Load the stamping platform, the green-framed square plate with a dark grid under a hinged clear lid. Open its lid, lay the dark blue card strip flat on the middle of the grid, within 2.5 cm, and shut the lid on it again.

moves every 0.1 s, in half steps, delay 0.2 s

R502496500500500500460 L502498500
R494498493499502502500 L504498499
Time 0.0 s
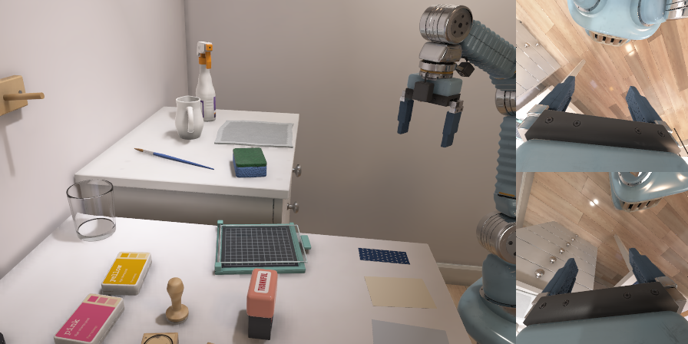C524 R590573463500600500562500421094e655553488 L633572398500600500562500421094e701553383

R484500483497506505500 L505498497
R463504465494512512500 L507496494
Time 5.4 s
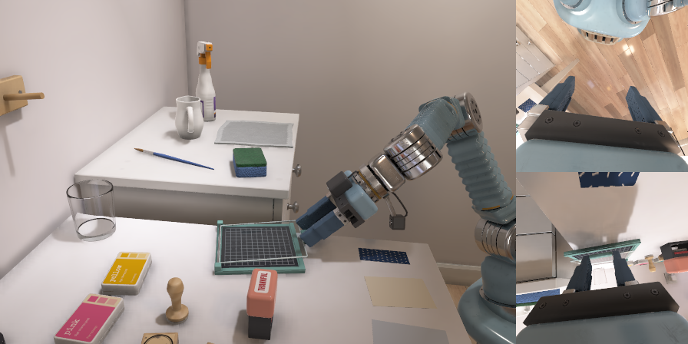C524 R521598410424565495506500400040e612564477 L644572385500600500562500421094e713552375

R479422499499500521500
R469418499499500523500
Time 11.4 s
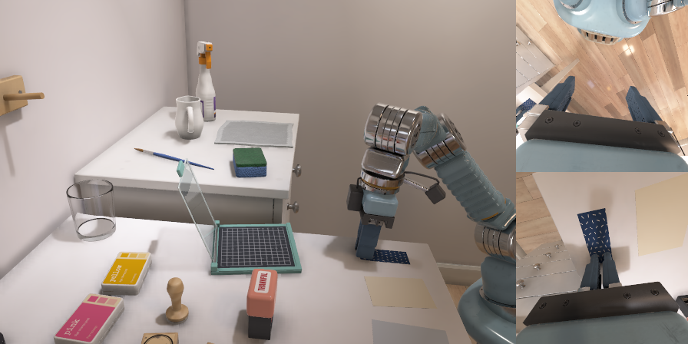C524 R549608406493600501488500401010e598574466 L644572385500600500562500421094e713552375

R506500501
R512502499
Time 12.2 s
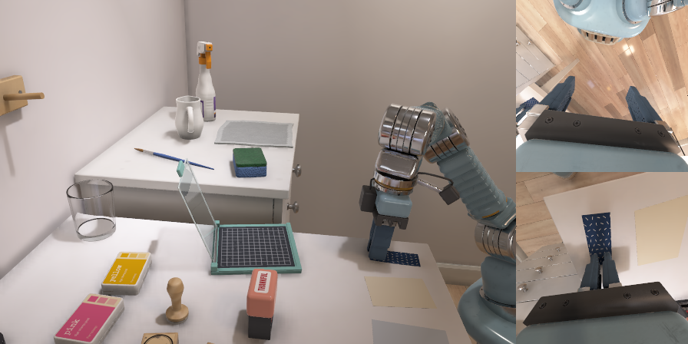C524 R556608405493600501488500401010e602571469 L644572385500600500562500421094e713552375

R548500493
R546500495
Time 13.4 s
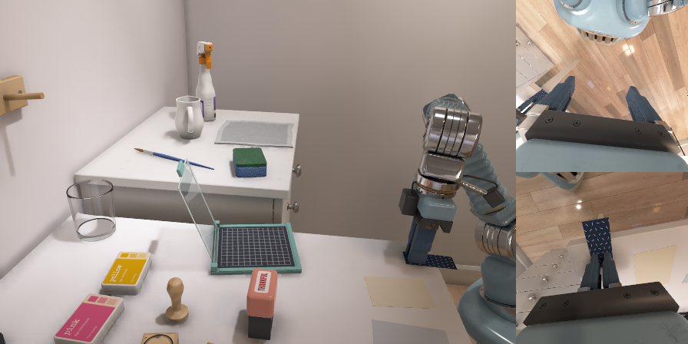C524 R571608403494600501488500401010e608566473 L644572385500600500562500421094e713552375

R510486498500502510540
R518484498502502518540
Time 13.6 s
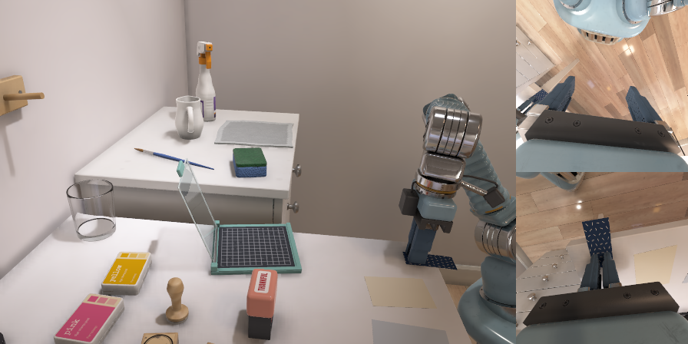C524 R571607403494600501488500401013e608566473 L644572385500600500562500421094e713553375

R530488497504502526527
R534492496503502532500
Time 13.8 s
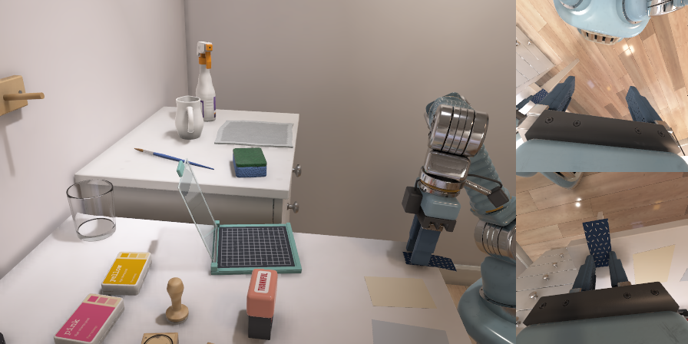C524 R572606403490599501487500401034e609566473 L644572385500600500562500421094e713553375

R538492495504502536500
R536492496504502534500
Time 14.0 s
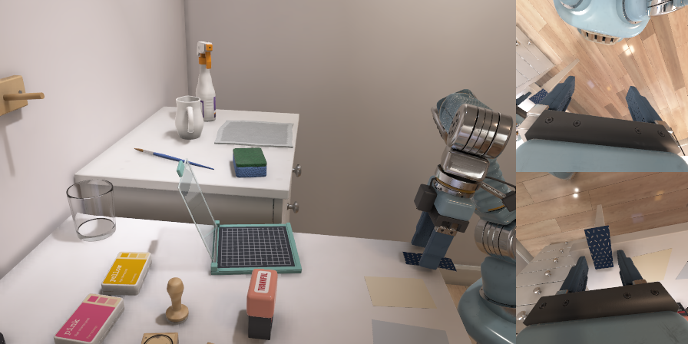C524 R575606402480598503487501401054e613564474 L644572385500600500562500421094e713553375

R530502497504502526500
R520512497502500518500
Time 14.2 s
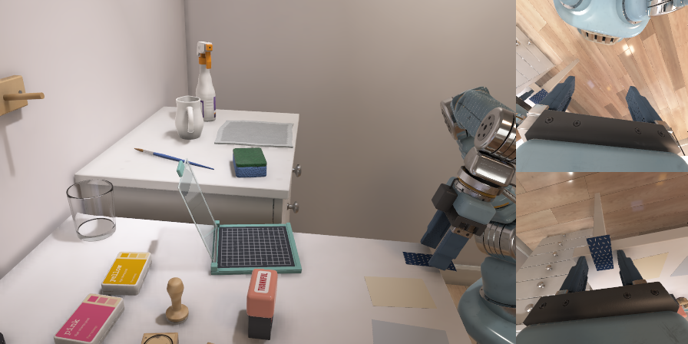C524 R579605402465593505486500401054e619560475 L644572385500600500562500421094e713552375

R510516500
R504510499
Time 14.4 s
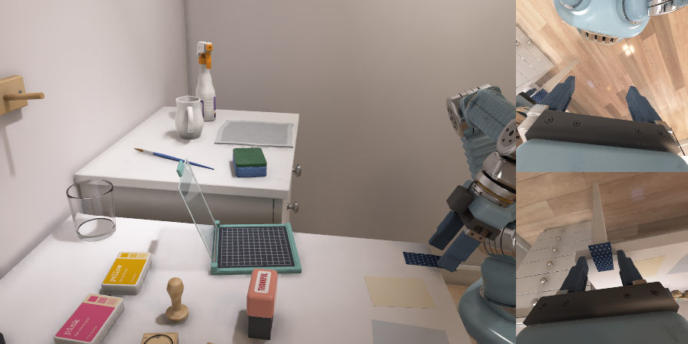C524 R581607401459591506485500401054e621559476 L644572385500600500562500421094e713552375

R502504501
hold
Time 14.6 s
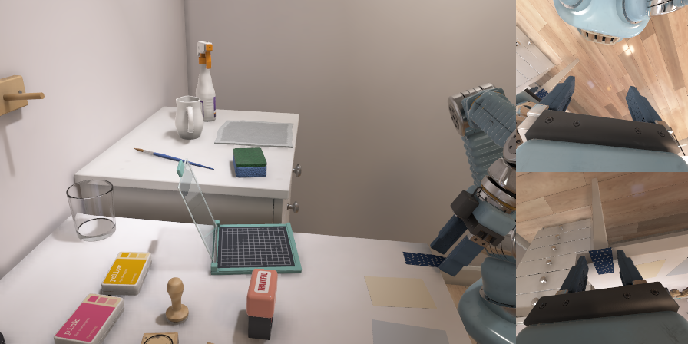C524 R582608401457590506486500401054e622559476 L644572385500600500562500421094e713553375

hold
R500498500500502500481
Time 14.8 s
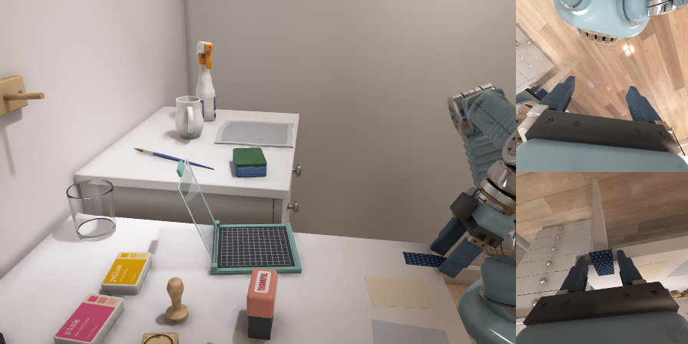C524 R582608401458590506486500401054e622559476 L644572385500600500562500421094e713552375

hold
hold
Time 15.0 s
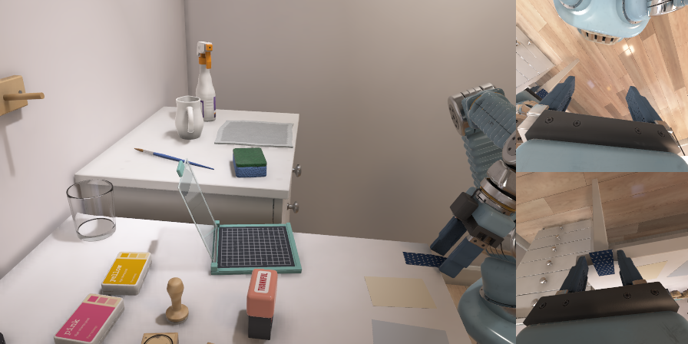C524 R582608401458590507485500401046e622559476 L644572385500600500562500421094e713552375

hold
hold
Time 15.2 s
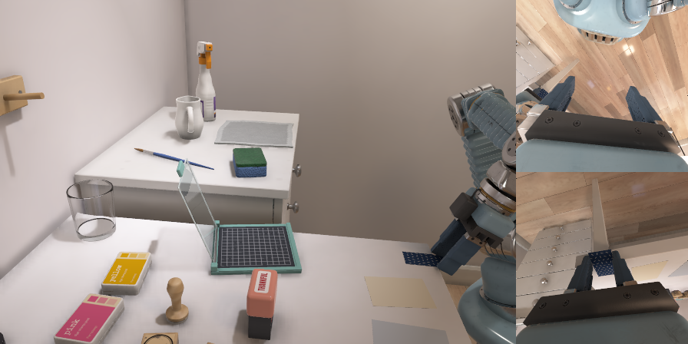C524 R582609401458590507485500401038e621559476 L644572385500600500562500421094e713552375

R502496500500498500496
hold
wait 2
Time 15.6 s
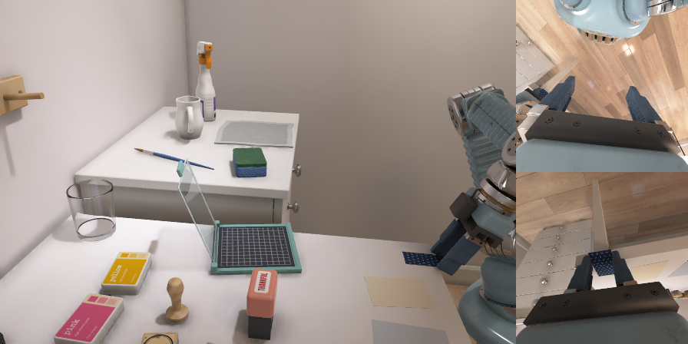C524 R582608401458590506486500401038e621559476 L644572385500600500562500421094e713552375

R499490502500500502500
R492478502500498502500
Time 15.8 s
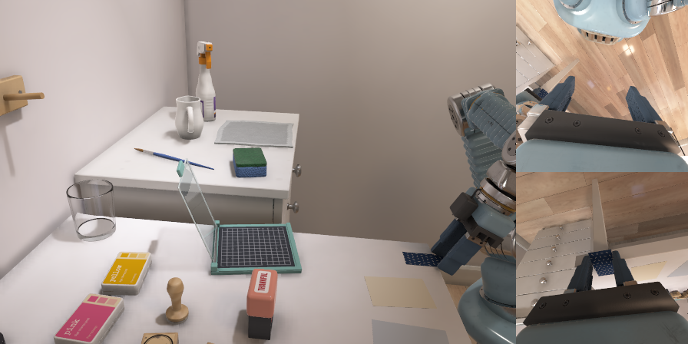C524 R582608401458590506486500401038e621559476 L644572385500600500562500421094e713552375

R482458502499494504500
R470446503499490506500
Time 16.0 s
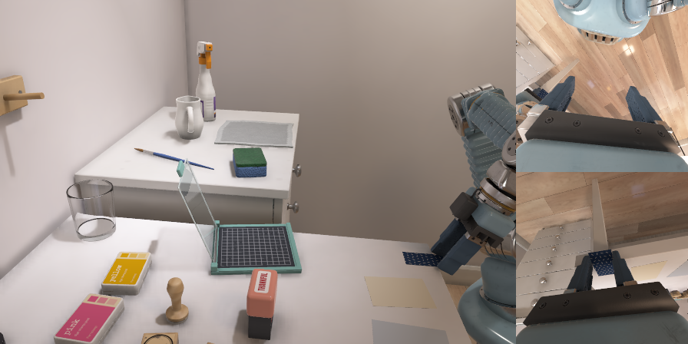C524 R582608401457590506486500401038e621559476 L644572385500600500562500421094e713552375

R448446504500490508500
R423458506500490508500
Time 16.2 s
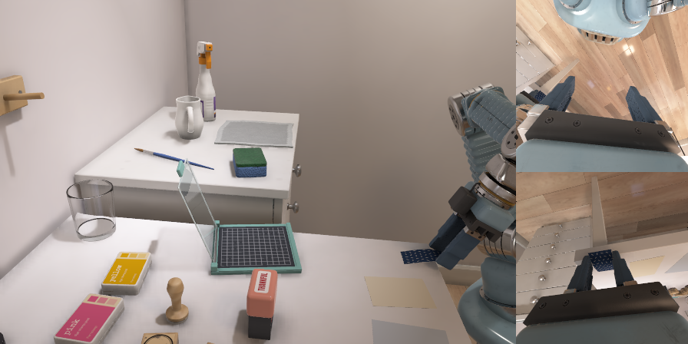C524 R579603401456590505489500401038e622559476 L644572385500600500562500421094e713552375

R408474509502492508500
R400482511500492508500e461518493
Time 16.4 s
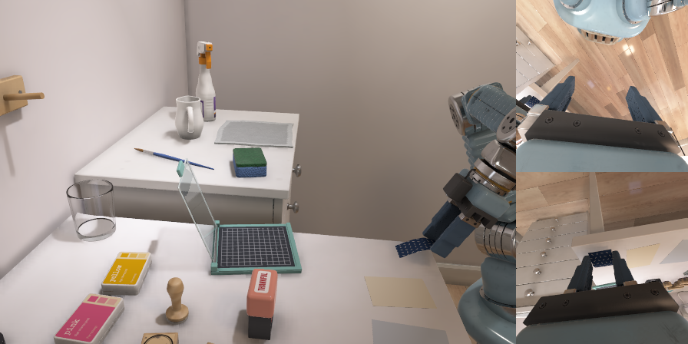C524 R573598402454589503492500400038e620560476 L644572385500600500562500421094e713552375

R397486510499492506500
R394486511499492506500
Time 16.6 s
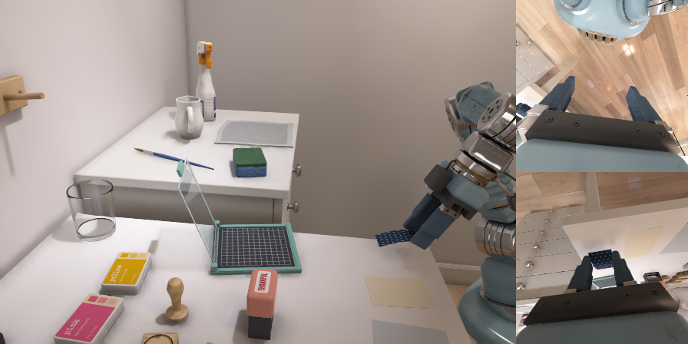C524 R566596403452588503495500400038e619560475 L644572385500600500562500421094e713552375

R392490511500494508500
R390494511500494508500
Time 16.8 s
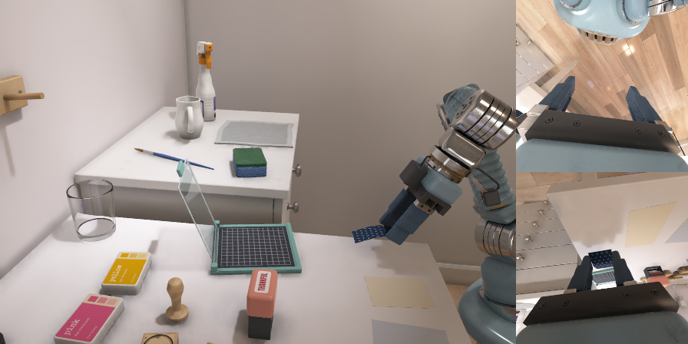C524 R552595404450587501498500400038e612564474 L644572385500600500562500421094e713552375

R391498509499494506500
R391504509501494506500
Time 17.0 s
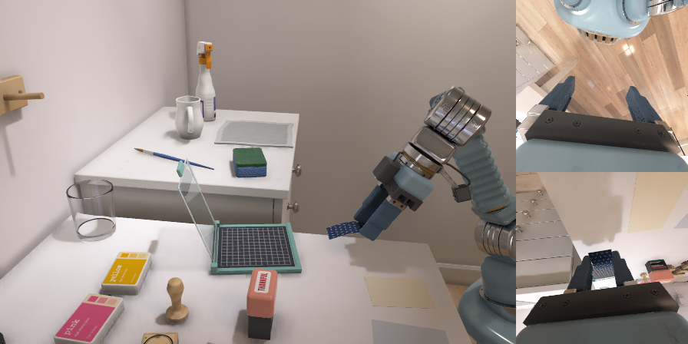C524 R544594405449586500500500400038e610565473 L644572385500600500562500421094e713552375

R397510510501494506500
R403514508499494506500
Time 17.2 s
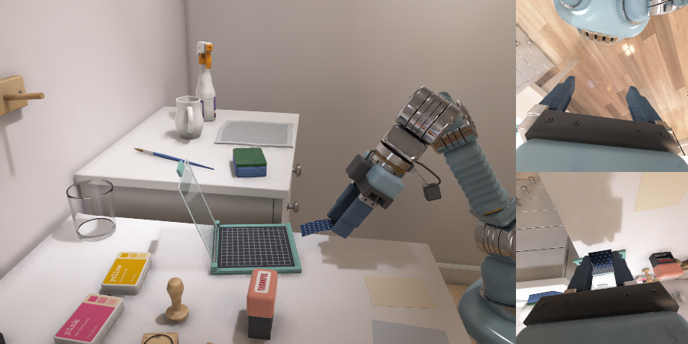C524 R532594406448585499502500400038e605568470 L644572385500600500562500421094e713552375

R417512507
R433510505
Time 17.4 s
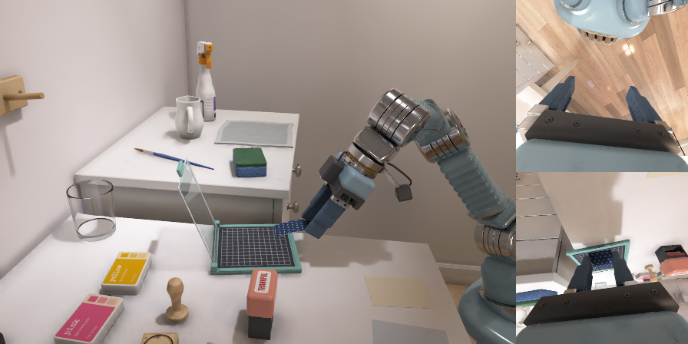C524 R519596407446584498505500400038e598575465 L644572385500600500562500421094e713552375

R455504502500498502500
R474502502
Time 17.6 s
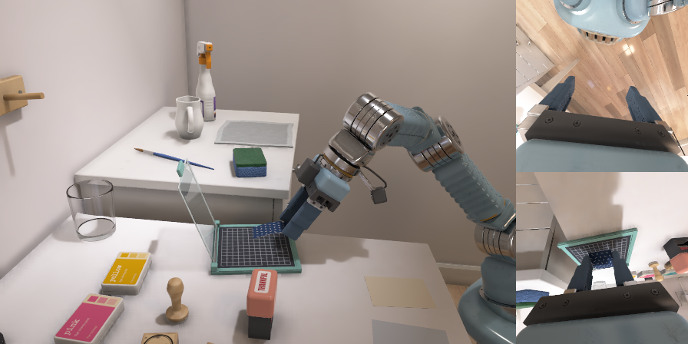C524 R510598408445584497506500400038e595578462 L644572385500600500562500421094e713552375

R490498500
hold
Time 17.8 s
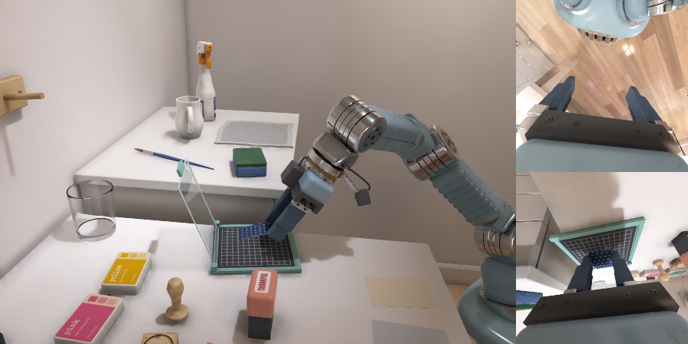C524 R507598409445584497506500400038e594580460 L644572385500600500562500421094e713552375

R502496500500500502500
R502496500
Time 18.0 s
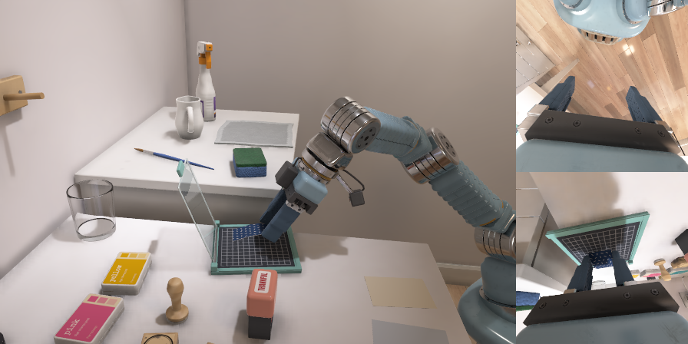C524 R505599409445584497506500400038e593581459 L644572385500600500562500421094e713552375

hold
hold
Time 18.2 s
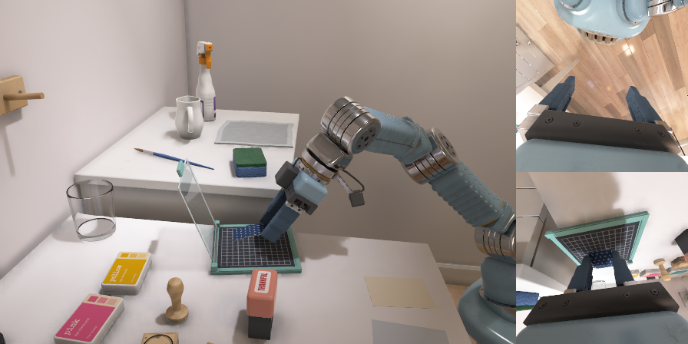C524 R505599409445583497506501400038e593580459 L644572385500600500562500421094e713552375

R502504501498500500500
R502512501
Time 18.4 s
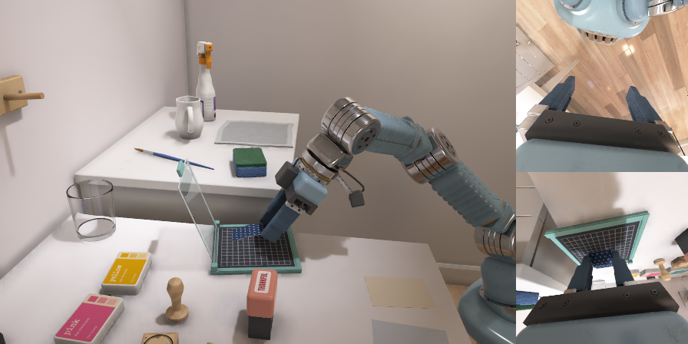C524 R505599409445583497506501400038e593580459 L644572385500600500562500421094e713552375

R502518501e495504522
R504520499e494504518
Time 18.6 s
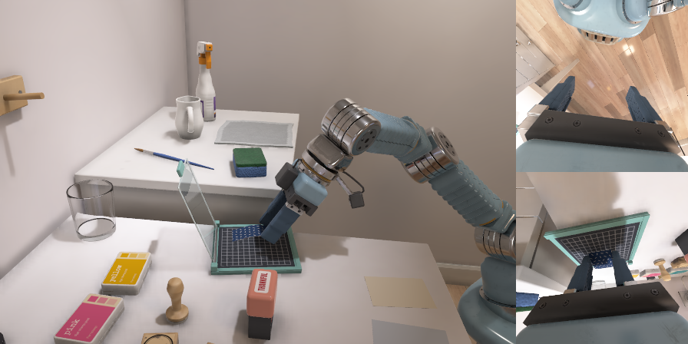C524 R505600409444583496506500400038e593580460 L644572385500600500562500421094e713552375

R502514500e496506511
R502506500500498500516
